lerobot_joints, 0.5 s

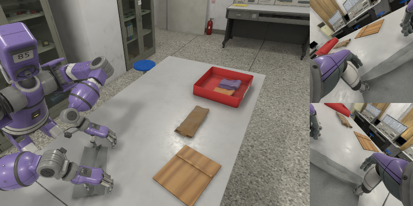R joints 116 43 -76 83 81 -55 3, 663 -138 828, 4 6 -100, 80 60 7, 62, tips 15 8 125, 21 85 125, 4 85 125, -12 86 121. L joints 145 14 -112 107 69 -93 130, 538 28 828, 6 2 -100, -80 -59 -6, 63, tips 15 -8 124, 21 -86 126, 4 -86 125, -13 -86 121. Torso joints 261. Base. Camera 1104 -385 1543, -44 68 -59, 85 52 -4
{"right_j1.pos": 115.8, "right_j2.pos": 42.7, "right_j3.pos": -75.8, "right_j4.pos": 83.4, "right_j5.pos": 80.6, "right_j6.pos": -54.9, "right_j7.pos": 2.6, "right_grip.pos": 65, "right_thumb_x.pos": 15.2, "right_thumb_y.pos": 8.1, "right_thumb_z.pos": 124.6, "right_index_x.pos": 20.7, "right_index_y.pos": 85.3, "right_index_z.pos": 125.5, "right_middle_x.pos": 3.9, "right_middle_y.pos": 85.5, "right_middle_z.pos": 125.2, "right_ring_x.pos": -12.2, "right_ring_y.pos": 86.4, "right_ring_z.pos": 121.3, "left_j1.pos": 144.9, "left_j2.pos": 14.0, "left_j3.pos": -112.4, "left_j4.pos": 107.4, "left_j5.pos": 69.4, "left_j6.pos": -92.5, "left_j7.pos": 129.9, "left_grip.pos": 65, "left_thumb_x.pos": 15.2, "left_thumb_y.pos": -8.0, "left_thumb_z.pos": 124.4, "left_index_x.pos": 20.8, "left_index_y.pos": -85.6, "left_index_z.pos": 125.5, "left_middle_x.pos": 4.0, "left_middle_y.pos": -85.8, "left_middle_z.pos": 125.1, "left_ring_x.pos": -12.7, "left_ring_y.pos": -85.9, "left_ring_z.pos": 121.4, "t1.pos": 260.9, "forward.pos": 0.0, "left.pos": 0.0, "turn_left.pos": 0.0}

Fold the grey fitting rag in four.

{"right_j1.pos": 111.8, "right_j2.pos": 46.3, "right_j3.pos": -73.2, "right_j4.pos": 89.6, "right_j5.pos": 86.6, "right_j6.pos": -51.8, "right_j7.pos": 1.4, "right_grip.pos": 65, "right_thumb_x.pos": 15.2, "right_thumb_y.pos": 8.1, "right_thumb_z.pos": 124.6, "right_index_x.pos": 20.5, "right_index_y.pos": 86.1, "right_index_z.pos": 125.4, "right_middle_x.pos": 4.1, "right_middle_y.pos": 85.3, "right_middle_z.pos": 125.4, "right_ring_x.pos": -12.2, "right_ring_y.pos": 86.4, "right_ring_z.pos": 121.3, "left_j1.pos": 143.8, "left_j2.pos": 9.5, "left_j3.pos": -113.0, "left_j4.pos": 106.0, "left_j5.pos": 62.6, "left_j6.pos": -89.4, "left_j7.pos": 134.8, "left_grip.pos": 65, "left_thumb_x.pos": 15.4, "left_thumb_y.pos": -7.2, "left_thumb_z.pos": 124.0, "left_index_x.pos": 20.7, "left_index_y.pos": -85.5, "left_index_z.pos": 125.2, "left_middle_x.pos": 4.1, "left_middle_y.pos": -86.0, "left_middle_z.pos": 125.7, "left_ring_x.pos": -12.6, "left_ring_y.pos": -86.2, "left_ring_z.pos": 121.2, "t1.pos": 263.0, "forward.pos": 0.0, "left.pos": 0.1, "turn_left.pos": 0.0}
